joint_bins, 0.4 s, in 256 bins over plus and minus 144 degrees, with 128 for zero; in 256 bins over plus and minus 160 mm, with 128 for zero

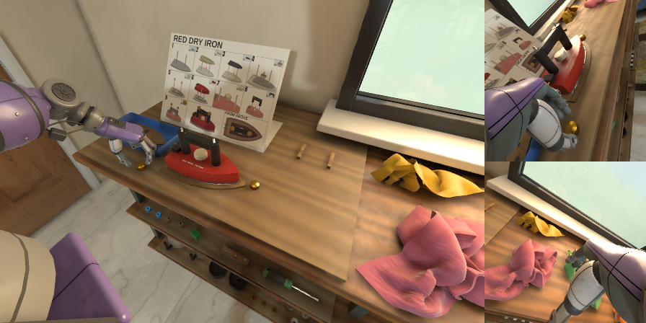R joints 98 60 -44 135 63 -100 60, 462 -202 218, 0 0 -100, 100 0 0, 96, tips 15 -12 123, 21 106 124, 4 106 125, -13 107 122. L joints 140 112 -117 85 120 -61 -69, 321 569 44, 0 0 -100, -85 52 0, 34, tips 15 -22 125, 23 -71 125, 6 -71 125, -10 -40 66. Torso joints 334. Base. Head 41 43. Camera 174 54 459, 55 48 -68, 65 -76 0

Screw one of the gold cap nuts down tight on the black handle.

128 128 128 128 128 128 128 255 128 128 128 128 128 128 128 128 128 128 128 128 128 128 126 127 129 130 126 50 128 123 128 128 132 128 128 133 128 128 128 128 128 128 128 128 128 128
